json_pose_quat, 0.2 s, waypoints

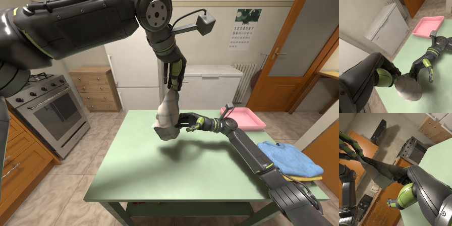R 460 -43 1002, -64 76 16, 77 64 1, 56, tips 15 11 125, 21 82 125, 4 82 125, -13 83 122, -28 85 109. L 481 -13 1152, 0 1 -100, -91 42 1, 0, tips 14 -46 123, 22 -51 126, 3 -50 127, -12 -47 122, -28 -49 109. Base. Camera 110 1 1309, 81 2 -58, 2 -100 0
{"right": {"position": [0.460, -0.043, 1.002], "rotation": [0.688, -0.272, -0.590, -0.322], "gripper": 0.056, "thumb": [0.015, 0.011, 0.125], "index": [0.021, 0.082, 0.125], "middle": [0.004, 0.082, 0.125], "ring": [-0.013, 0.083, 0.122], "little": [-0.028, 0.085, 0.109]}, "left": {"position": [0.481, -0.013, 1.152], "rotation": [0.001, -0.540, 0.842, 0.004], "gripper": 0.000, "thumb": [0.014, -0.046, 0.123], "index": [0.022, -0.051, 0.126], "middle": [0.003, -0.050, 0.127], "ring": [-0.012, -0.047, 0.122], "little": [-0.028, -0.049, 0.109]}, "base": [0.000, 0.000, 0.000]}

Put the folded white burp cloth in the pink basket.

{"right": {"position": [0.457, -0.027, 1.001], "rotation": [0.688, -0.273, -0.590, -0.323], "little": [-0.027, 0.084, 0.109]}, "left": {"thumb": [0.021, -0.081, 0.100], "index": [0.018, -0.026, 0.113], "middle": [0.005, -0.035, 0.118], "ring": [-0.012, -0.048, 0.122]}}
